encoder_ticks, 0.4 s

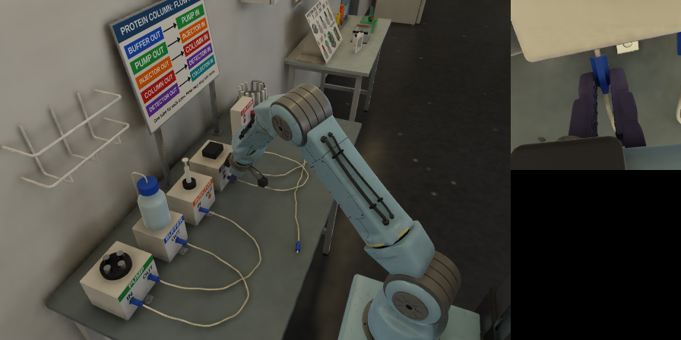R joints 17 45 -17 96 -128 -26 118, 615 -281 54, 38 -13 -92, 1 -99 14, 12. Torso joints 527. Base. Camera 192 491 821, 31 -70 -64, -92 -39 -2
2237,2561,1851,3142,587,1758,3391,12,527,0,0,2048

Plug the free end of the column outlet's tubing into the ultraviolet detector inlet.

2218,2580,1832,3107,587,1734,3424,0,527,0,0,2048
